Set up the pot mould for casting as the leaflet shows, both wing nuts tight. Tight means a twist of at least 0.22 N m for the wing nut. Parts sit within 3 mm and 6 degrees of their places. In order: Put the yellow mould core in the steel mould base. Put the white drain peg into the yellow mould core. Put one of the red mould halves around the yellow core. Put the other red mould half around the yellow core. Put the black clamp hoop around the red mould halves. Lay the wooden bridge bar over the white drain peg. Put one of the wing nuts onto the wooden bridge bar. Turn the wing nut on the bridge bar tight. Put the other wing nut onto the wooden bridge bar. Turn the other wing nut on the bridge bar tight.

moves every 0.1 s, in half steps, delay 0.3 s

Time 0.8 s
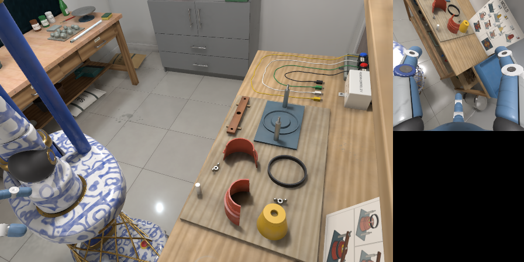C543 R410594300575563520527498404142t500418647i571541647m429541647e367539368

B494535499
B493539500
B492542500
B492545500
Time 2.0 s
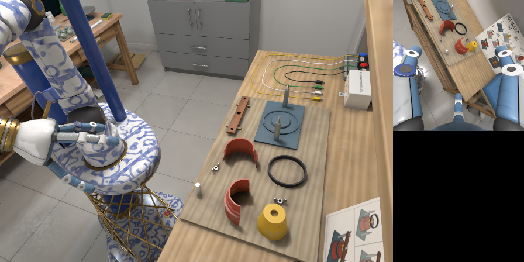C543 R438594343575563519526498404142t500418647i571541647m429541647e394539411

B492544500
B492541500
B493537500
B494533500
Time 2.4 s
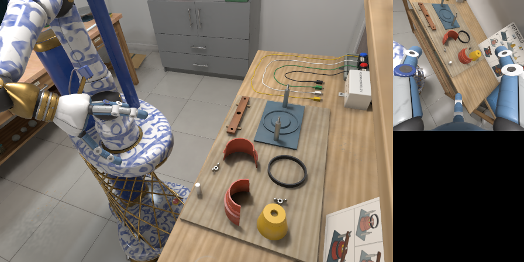C543 R449594360575563519526498403142t500418647i571541647m429541647e406539428

B495528500
B496523500
B497518500
B498512500
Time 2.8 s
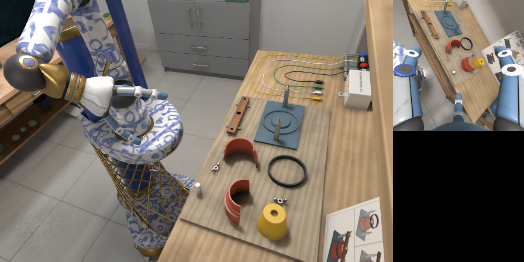C543 R457594372575563519526498403142t500418647i571541647m429541647e415539442

B499507499
hold
hold
hold
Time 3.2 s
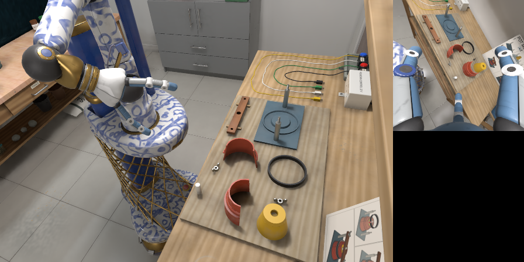C543 R462594380575563519526498403142t500418647i571541647m429541647e419539449

hold
R516510488494498503500t500502500i499499500m501499500
R535522474488498509500t500507500i494497500m506497500
R560538455480496514500t500509501i494497501m506497501
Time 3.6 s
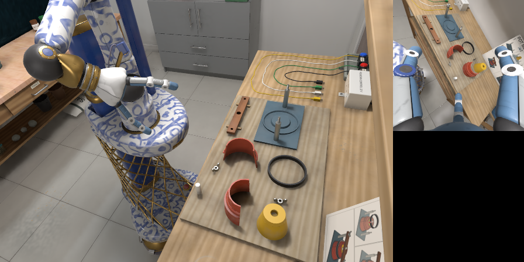C543 R463594381575563519526498403142t500418647i571541647m429541647e420539449

R575548444474494518500t500505501i493496502m507496502
R586556436469494522500t500499499i500500499m500500499
R591560432468494524500t500503499i496498499m504498499
R592560430468492524500t500509499i493496498m507496498
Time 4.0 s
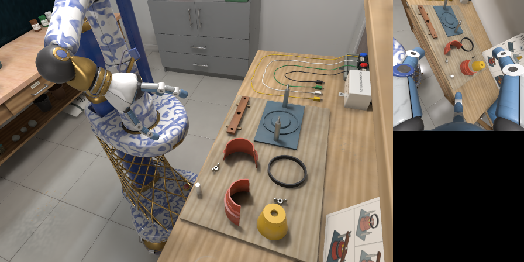C543 R470598376571569515528492404135t500425647i566538647m434538647e421539446

R595560429468492524500t500511500i491495499m509495499
R595562429467492525500t500509500i490494500m510494500
R595560429467490525500t500506500i491494500m509494500
R594560431470490524500t500505500i495497500m505497500
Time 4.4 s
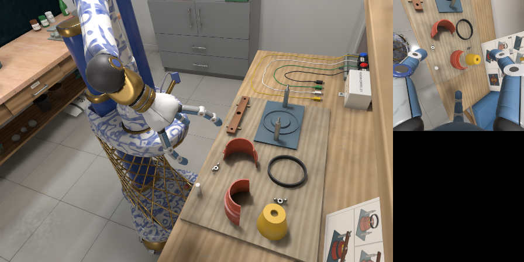C543 R488611361558582504537478410124t500429647i560535647m440535647e428540434

R594560431470490524500t500506500i496498500m504498500
R593558433472490525500t500498500i496498500m504498500
R586554436473490524500t500506500i485491499m515491499
R570544450478492519500t500501500i500499500m500499500
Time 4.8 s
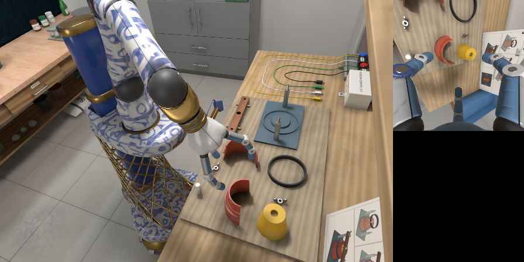C543 R505623348544590491547469418102t500439647i550529647m450529647e441545420

R547530465483496513500t500505500i498499500m502499500
R524514481t500501500i507504500m493504500
hold
hold
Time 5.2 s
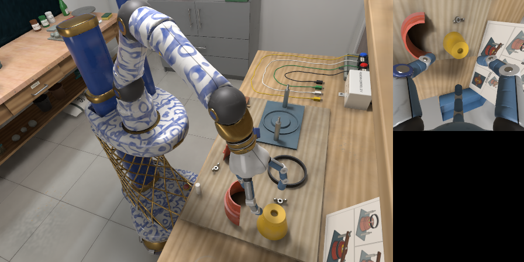C543 R525636333527593476561465429084t500444647i541523646m459523646e459555410

hold
R500500500
hold
hold
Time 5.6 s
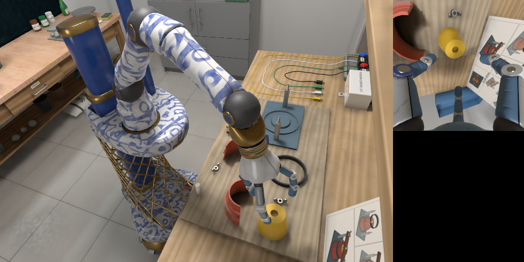C543 R528638330524593473562464430092t500445647i547527646m453527646e463558409

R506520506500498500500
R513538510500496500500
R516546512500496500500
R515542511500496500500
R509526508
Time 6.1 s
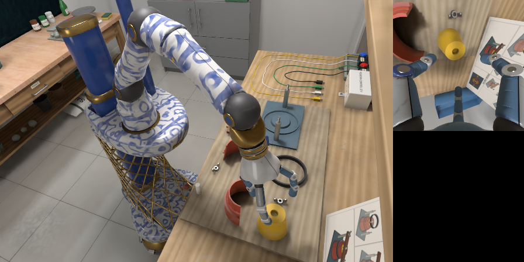C543 R528641331525593473562463431094t500445647i548527646m452527646e463558409

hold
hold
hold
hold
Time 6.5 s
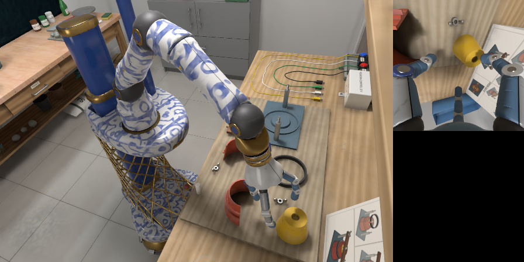C543 R531648333525593474564463432094t500445647i548527646m452527646e465561407

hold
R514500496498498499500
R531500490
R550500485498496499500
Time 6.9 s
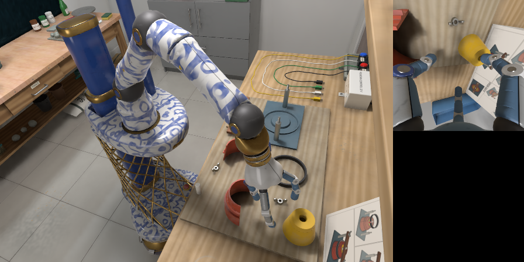C543 R531648333525593474564463432094t500445647i548527646m452527646e465560408

R558500482498494499500
R553500484498494499500
R541500489
R522500494
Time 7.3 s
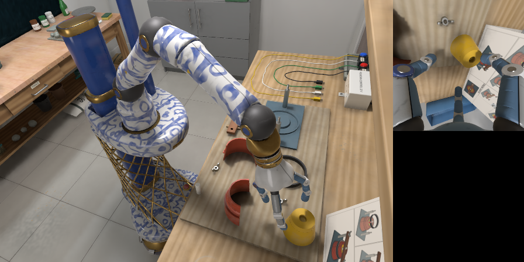C543 R539648331526593473565462434094t500445647i548527646m452527646e469564406

hold
R500498500498500499500
hold
hold
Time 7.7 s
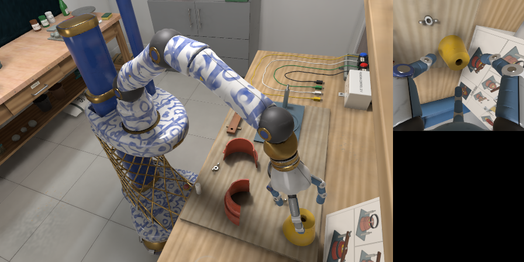C543 R546648328527593473567462436094t500445647i548527646m452527646e474571403

hold
R505518498499498497500t500505500i496498500m504498500
R511538497t500504500i495497500m505497500
R508546498t500502500i498499500m502499500
